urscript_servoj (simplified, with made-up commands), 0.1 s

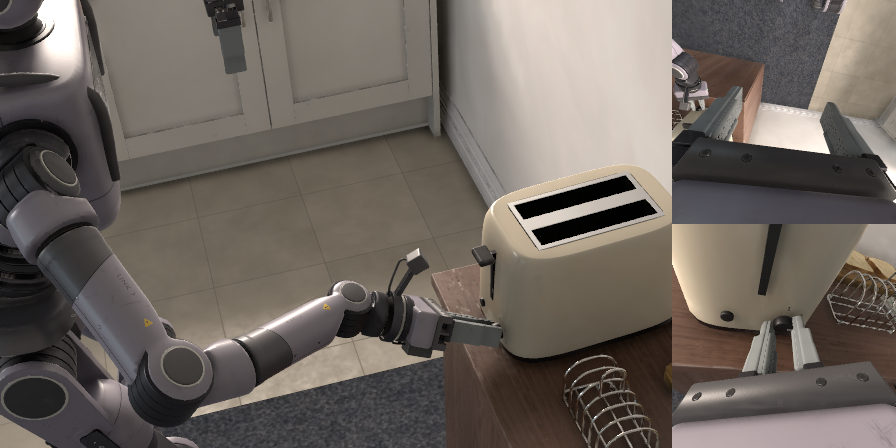R joints 36 55 -60 92 -12 -41 -122, 599 -380 39, 91 -15 -38, 4 -89 45, 22. L joints 132 -4 -91 73 -49 98 -100, 335 -68 386, 0 0 -100, 0 100 0, 94. Torso joints 383. Camera 233 -1410 1185, 12 75 -65, 97 -23 -9
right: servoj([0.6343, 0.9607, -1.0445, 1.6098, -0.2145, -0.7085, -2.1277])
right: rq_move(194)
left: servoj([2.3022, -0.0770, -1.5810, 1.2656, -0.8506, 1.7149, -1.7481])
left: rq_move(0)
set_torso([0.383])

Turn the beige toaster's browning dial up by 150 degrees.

right: servoj([0.6167, 0.9818, -1.0054, 1.6032, -0.1366, -0.6113, -2.0411])
right: rq_move(217)
